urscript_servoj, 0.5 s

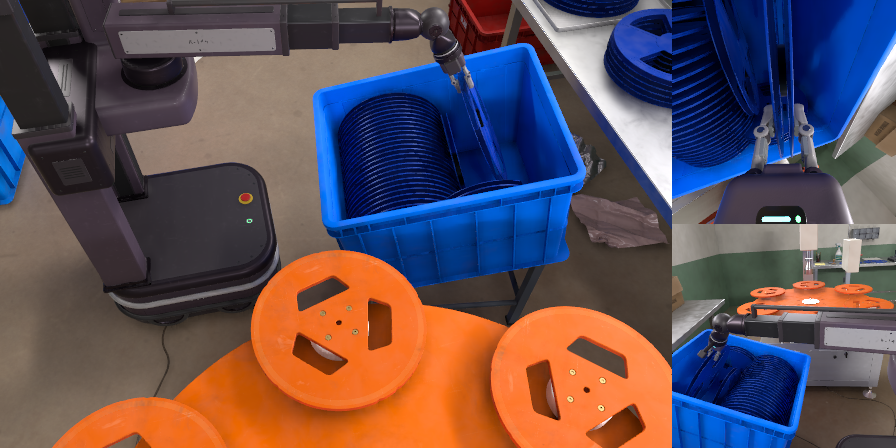R joints 11 97 102 -7 -60 93, 809 -166 817, 47 -20 -86, 85 -15 50, 17. Torso joints 485. Camera 242 -1259 1809, 12 59 -80, 98 -21 -1
servoj([0.1872, 0.097, 0.102, -0.1307, -1.0483, 1.6259])
rq_move(194)
set_torso([0.485])

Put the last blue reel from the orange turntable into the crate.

servoj([0.2407, 0.130, 0.136, -0.0036, -1.2639, 1.4783])
rq_move(255)
